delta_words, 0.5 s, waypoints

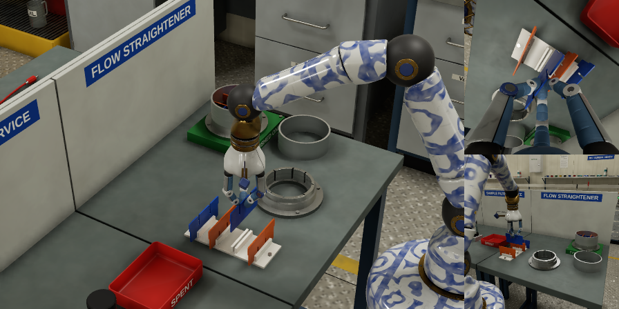R 20 1064 1307, -1 100 0, -86 -1 52, 0, tips 0 -8 146, 5 4 145, -5 4 145. Base. Camera 1185, 0 58 81, 100 0 0

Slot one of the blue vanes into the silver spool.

R right 90 up 1 away 168 tipaway 0 open 31t500526482i473482474m528482475 B500500500
